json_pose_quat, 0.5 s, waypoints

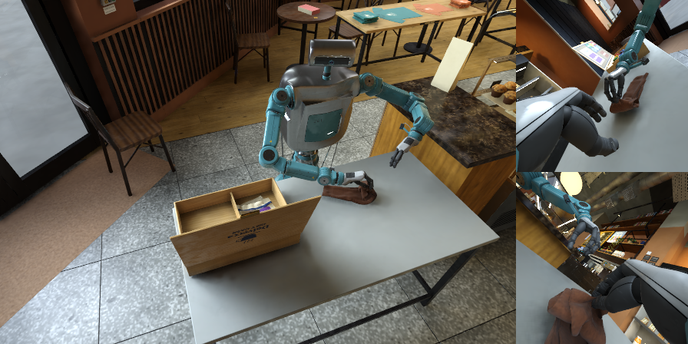R 551 51 69, 36 67 -65, 30 57 76, 0, tips 15 40 125, 23 52 126, 4 52 126. L 507 208 132, 14 -27 -95, -45 84 -31, 45, tips 15 -17 124, 21 -77 125, 4 -77 125. Base. Camera 1339 -750 1162, -68 21 -70, 31 95 -2
{"right": {"position": [0.551, 0.051, 0.069], "rotation": [0.102, 0.220, 0.881, 0.406], "gripper": 0.000, "thumb": [0.015, 0.040, 0.125], "index": [0.023, 0.052, 0.126], "middle": [0.004, 0.052, 0.126]}, "left": {"position": [0.507, 0.208, 0.132], "rotation": [0.037, -0.239, 0.958, -0.152], "gripper": 0.045, "thumb": [0.015, -0.017, 0.124], "index": [0.021, -0.077, 0.125], "middle": [0.004, -0.077, 0.125]}, "base": [0.000, 0.000, 0.000]}

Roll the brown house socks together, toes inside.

{"right": {"position": [0.550, 0.047, 0.070], "rotation": [0.108, 0.217, 0.869, 0.431], "thumb": [0.017, 0.063, 0.117], "index": [0.020, 0.038, 0.120], "middle": [0.005, 0.044, 0.122]}}
